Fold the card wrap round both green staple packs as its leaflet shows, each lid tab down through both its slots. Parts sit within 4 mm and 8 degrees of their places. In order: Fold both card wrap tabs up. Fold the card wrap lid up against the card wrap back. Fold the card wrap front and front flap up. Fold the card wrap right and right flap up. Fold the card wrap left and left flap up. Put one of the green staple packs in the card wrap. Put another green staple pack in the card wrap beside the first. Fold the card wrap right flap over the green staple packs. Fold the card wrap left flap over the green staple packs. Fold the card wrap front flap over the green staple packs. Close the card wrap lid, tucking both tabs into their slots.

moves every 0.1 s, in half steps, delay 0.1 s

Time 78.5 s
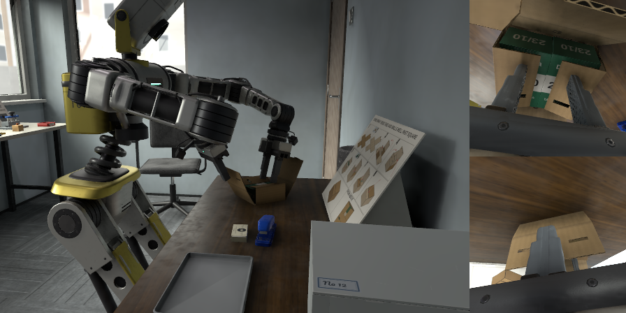C511 R493576519541588522452500588000e488524436 L525581535479597488548499412050e502513603

R537486520
R541488522
R545496524
R544504523
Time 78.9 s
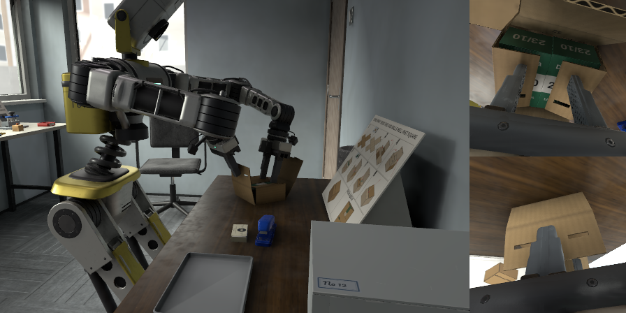C511 R503573524541588522452500588000e490521440 L525581535479597488548500412050e502513603

R537508520
R528512514502500496500
R521516512504500492500
R516520508505500489500 L500506500
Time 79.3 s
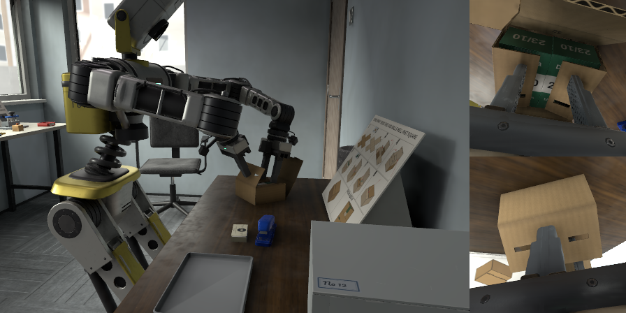C511 R509575527543587523452500588000e490521443 L525581535479597488548500412050e502513603

R512520506506500488500
R510516503506500488500
R507514502507500490500 L501502502
L502484503503500498500
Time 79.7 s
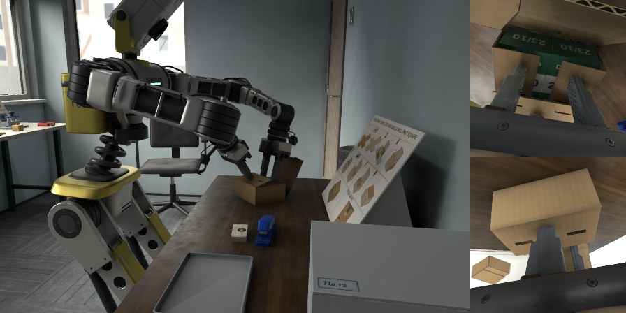C511 R511578528550582527452500588000e489524442 L525581535479597488548500412050e502513603

L509460506505500494507
L524438512505500489500e501460504
L534426520506500488500
L543422525506500488500
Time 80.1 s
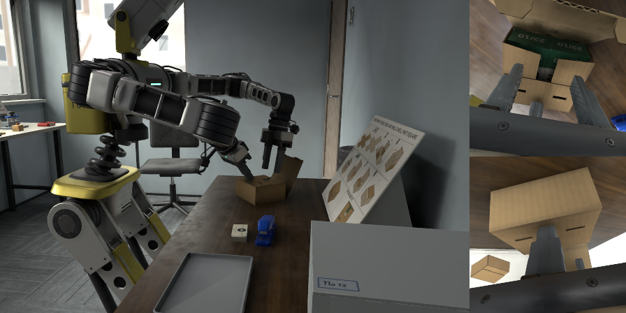C511 R511579529551581528452500588000e489525441 L528572537485598492548500412057e502508604

L552428527506500488500
L564448533508500487500
L573472539508500487500
L570508538506500488500
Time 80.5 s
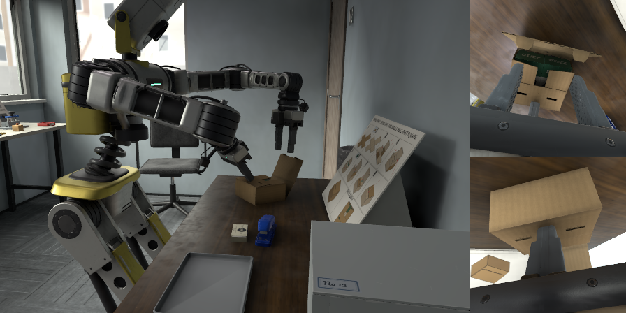C511 R511579529551581528452500588000e489525441 L540558544494600497548500412057e501501605

L560536531506500491500
L535548517e506514491
L511546505e504512495
Re497508500 L501528502
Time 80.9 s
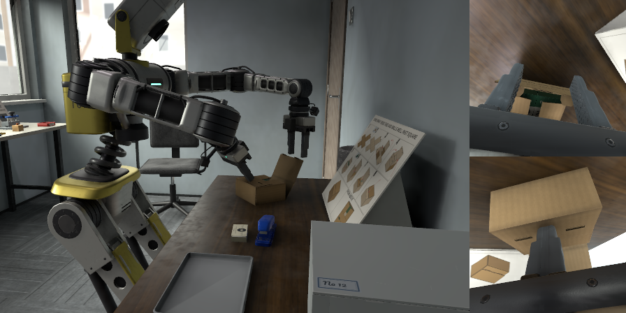C511 R511579529551581528452500588000e489525442 L550566550499600500548500412057e503503603

L500510500
hold
hold
R499506498 L485500493498500501500
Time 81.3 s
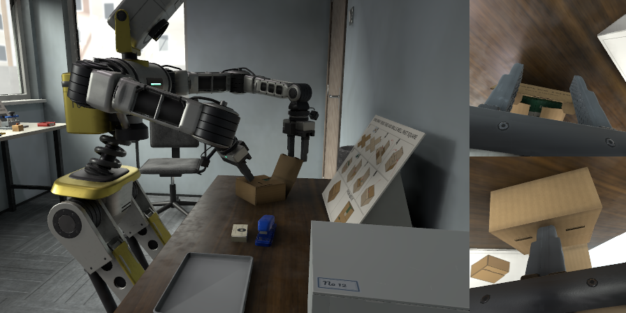C511 R511579529551581528452500588000e489526441 L550567550499600500548500412057e503504603

R498506497 L468500484496500508500
L454498474490500520500
L443494470486500528500
R498506497 L440494469484500532500
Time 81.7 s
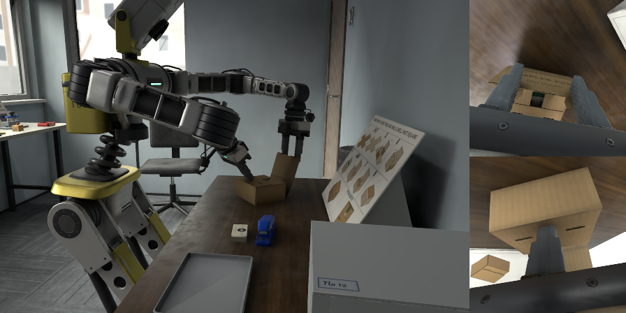C511 R511579529552581529452500588000e488526441 L541567545487599493548500412057e502505604

L444498471484500532500
L450506472484500526500e500512500
L454514474490500520500
L456524477492500516500
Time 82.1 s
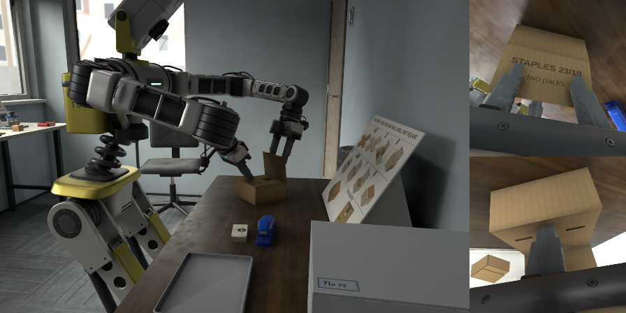C511 R511579528552581529452500588000e488526441 L530568538468593483548500412057e502508604

R498506497498500501500 L459530478494500512500
L467532482496500508500
L476530488
L488524494
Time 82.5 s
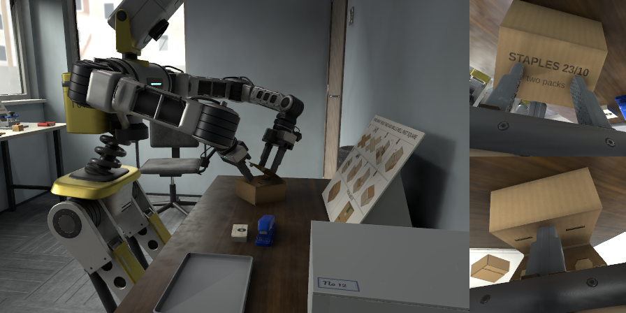C511 R511579528552580529452500588000e488526441 L523573535463590480548500412057e502511604

L496518498
L500512500
hold
hold
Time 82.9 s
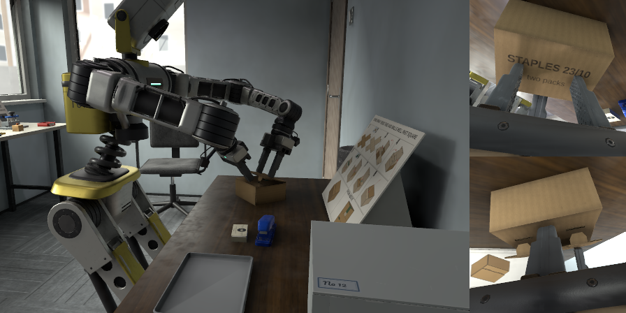C511 R511579528552580529452500588000e488526441 L522576534462590480548500412057e502513603

hold
R495506496 L504502502
R492506496 L505502504
L504500502
hold
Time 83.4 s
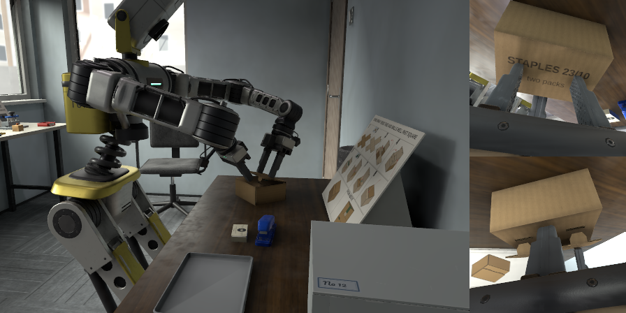C511 R510578528552580529452500588000e488526441 L523576535462590480548500412057e502513603

hold
hold
L503502500
L504502502
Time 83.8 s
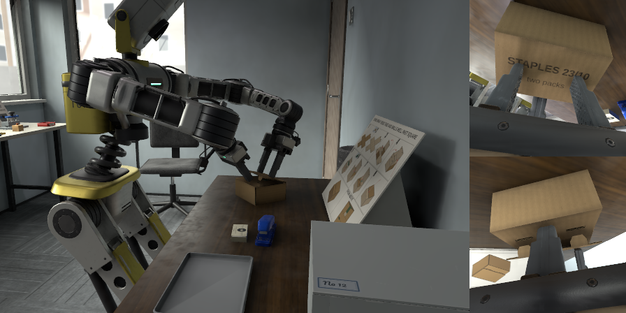C511 R510579528552580528452500588000e488526441 L523576535462590480548500412057e502513603

L504502502
hold
hold
hold
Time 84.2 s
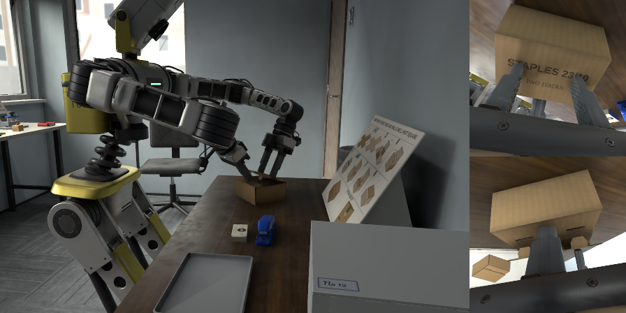C511 R510579528552580528452500588000e488526441 L523576535462590480548500412057e502513603

R498508497 L500504500
L500508500
R498510497 L500508500
R499512498 L500508500
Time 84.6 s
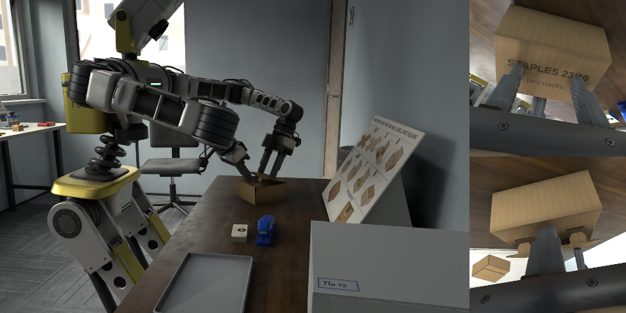C511 R510579528552580529452500588000e488526441 L523577535462590480548500412057e502514603

L500510500
L500512500
L500512500
L500512500
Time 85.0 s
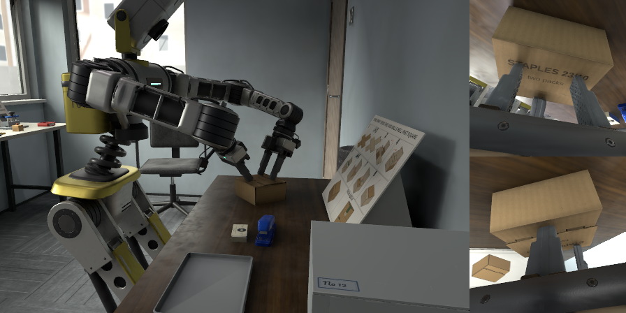C511 R510579528552580529452500588000e488526441 L523578535462590480548500412057e502514603

L500514500
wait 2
L497490500502500496500
R496508498 L497466502506500491500e497470512
R494490495496500508500 L499434518507500485500
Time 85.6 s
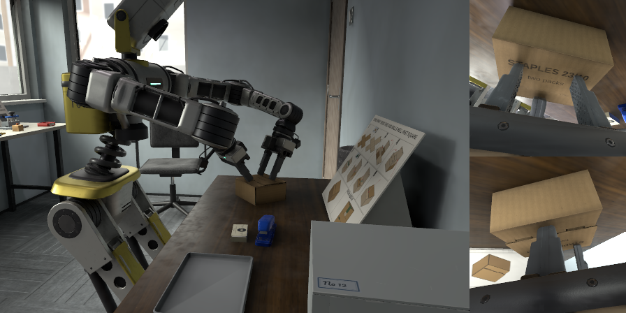C511 R510579528552580529452500588000e488526441 L523578535463591480548500412057e502514603

R490468490494500512540 L500420537508500484500
R485442476492500516540 L500420554508500484500
R480434455490500520540 L501430566508500484500
R476434440488500521532 L501446556508500487500
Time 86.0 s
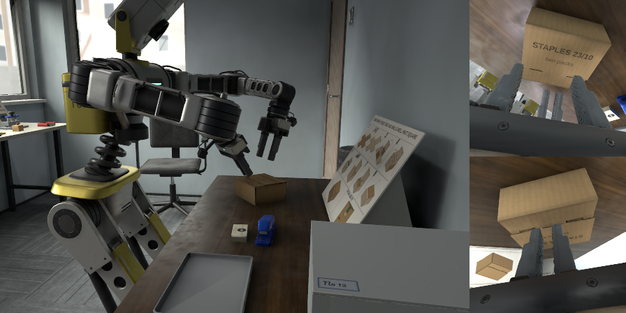C511 R508572525546585525452500588027e489521439 L523562542474596486548500412057e498505611

R477442435488500521500 L499462540506500491500
R480456443490500517500 L501480522
R485468459492500513500
R492484479
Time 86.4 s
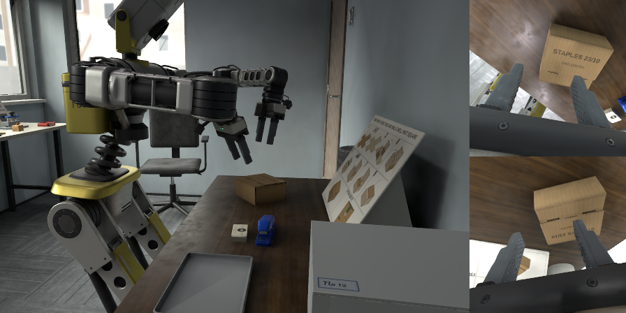C511 R504559512533592518452500588059e488511430 L522553552482598489548499412057e492501617

hold
R499500498498500501500
R500500500 L500500500
hold
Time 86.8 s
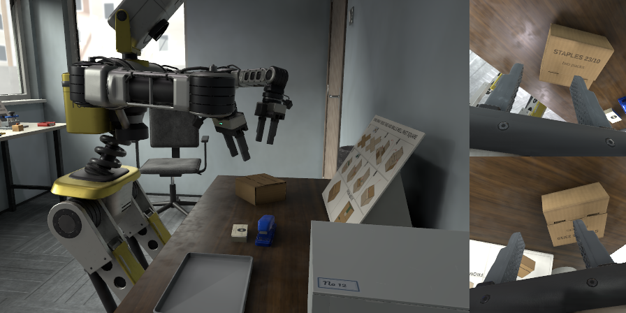C511 R503557510530594516452500588059e487509428 L523553552482598490548500412057e492501617

hold
hold
hold
hold
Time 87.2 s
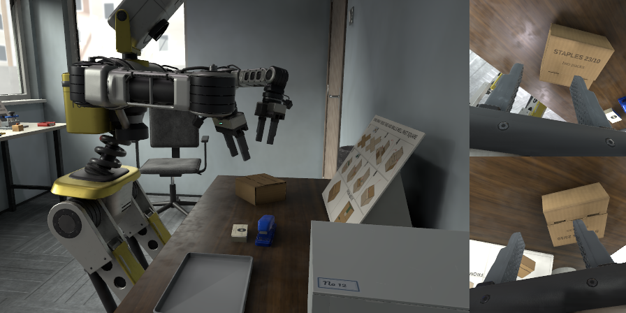C511 R503557510530594516452500588059e487509429 L523553552481598490548500412057e492501617

hold
hold
hold
hold
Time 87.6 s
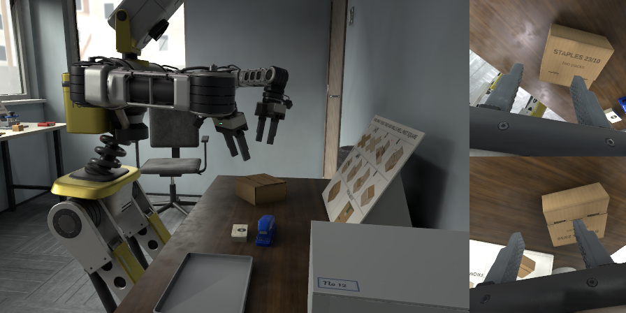C511 R503557510530594516452500588059e487509429 L523553552482598490548500412057e492501617

done
